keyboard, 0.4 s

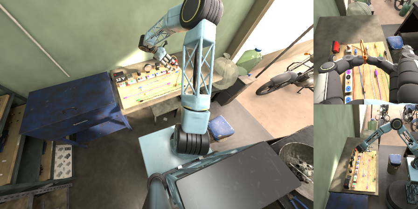R 121 598 825, 75 63 19, 25 0 -97, 5, tips 0 -17 157, 30 102 174, 0 11 160, -30 94 177. Camera 848, 0 86 51, 100 0 0

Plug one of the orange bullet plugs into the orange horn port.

> d56 f74 w44 i1 q3 l4 x5 ring 0 1 0
